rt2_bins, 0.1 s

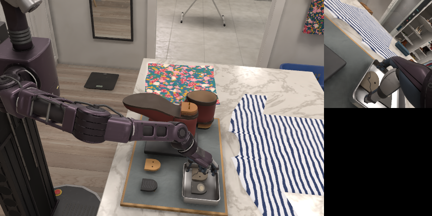R 671 -152 944, 0 0 -100, 100 1 0, 74, tips 13 -3 105, 20 82 105, 5 85 105, -9 34 52, -18 34 47. Base. Camera 585 -879 1752, -6 79 -61, 99 11 4

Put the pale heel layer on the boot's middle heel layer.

0 123 127 135 128 128 128 30 128 128 128 128 128 128 128 128 128 128 128 129 128 128 128 128 128 128
